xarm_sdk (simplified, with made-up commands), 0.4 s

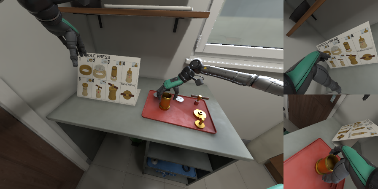R 546 -271 84, 1 1 -100, 27 96 1, 73, tips 15 5 124, 24 92 125, 6 92 126, -10 41 59, -22 40 54. L 588 138 319, 0 0 -100, -100 0 0, 96, tips 15 12 123, 21 -106 124, 4 -106 125, -13 -107 122, -28 -104 102. Base. Camera 161 -20 451, 76 -18 -63, -21 -98 3
right.set_servo_cartesian([546.3, -271.4, 83.9, 179.6, 0.2, 164.4])
right.set_gripper_position(644)
right.move_thumb(15.2, 4.6, 124.2)
right.move_index(24.2, 92.2, 125.3)
right.move_middle(6.4, 92.4, 125.5)
right.move_ring(-10.0, 41.5, 59.0)
right.move_little(-22.0, 40.3, 53.6)
left.set_servo_cartesian([588.4, 137.8, 318.8, -180.0, 0.0, -90.0])
left.set_gripper_position(850)
left.move_thumb(15.1, 12.0, 123.1)
left.move_index(21.1, -105.7, 124.2)
left.move_middle(4.0, -106.2, 125.3)
left.move_ring(-12.5, -106.9, 121.5)
left.move_little(-28.1, -104.4, 102.2)
base.move(0.0, 0.0, 0.0)

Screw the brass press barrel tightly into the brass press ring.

right.set_servo_cartesian([546.2, -269.4, 83.0, 179.7, 1.0, 215.2])
right.set_gripper_position(622)
right.move_thumb(15.2, 4.1, 124.2)
right.move_index(24.2, 89.2, 125.3)
right.move_middle(6.3, 89.4, 125.6)
right.move_ring(-9.9, 40.9, 63.3)
right.move_little(-21.8, 39.9, 57.5)
left.set_servo_cartesian([588.9, 138.2, 318.1, -180.0, 0.0, -90.0])
